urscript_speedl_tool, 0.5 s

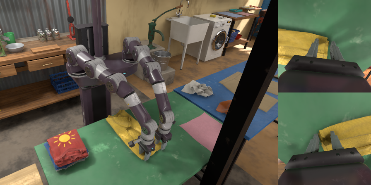R 79 888 733, -4 100 6, -59 -7 80, 40. L 177 889 812, -4 100 4, 59 6 -81, 40. Base. Camera 1709, 3 55 84, 100 -6 0

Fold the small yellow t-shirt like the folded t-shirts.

speedl(in_tool([0.000, 0.000, 0.012, 0.00, 0.00, 0.00]), a=5) # right
rq_move(147) # right
speedl(in_tool([0.001, -0.001, 0.011, 0.00, 0.00, 0.00]), a=5) # left
rq_move(147) # left
set_base([0.000, 0.000, 0.000])
